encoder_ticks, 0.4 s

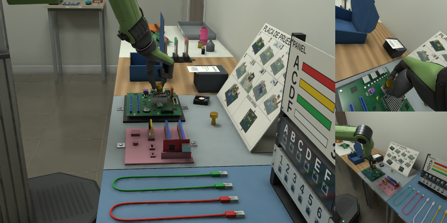R joints -53 102 120 -24 94, 380 -354 872, -2 0 -100, 98 18 -2, 10, tips 13 29 124, 19 62 125, 6 45 70, -11 43 62. Torso joints 728. Base. Camera -95 -1434 1273, 39 83 -39, 91 -42 2
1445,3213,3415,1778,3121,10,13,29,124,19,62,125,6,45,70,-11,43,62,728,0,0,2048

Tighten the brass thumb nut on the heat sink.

1444,3215,3416,1777,3122,16,18,24,124,15,68,125,6,45,69,-11,42,62,728,0,0,2048
